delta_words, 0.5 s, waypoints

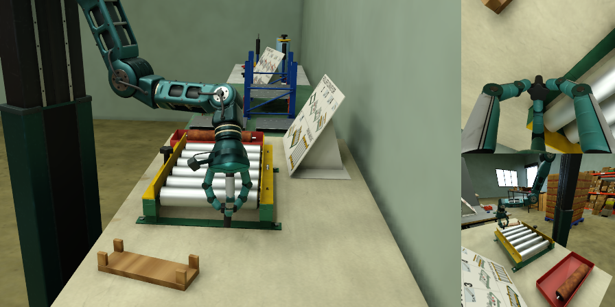R -1 463 997, 0 100 -1, -9 1 100, 31, tips 0 -23 151, 21 12 151, -21 12 152. Base. Camera 551, 0 32 95, 100 -1 0

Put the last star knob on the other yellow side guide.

R right 39 up 81 away 78 ccw 27 close 15t500513494i483491492m519489490 B500500500
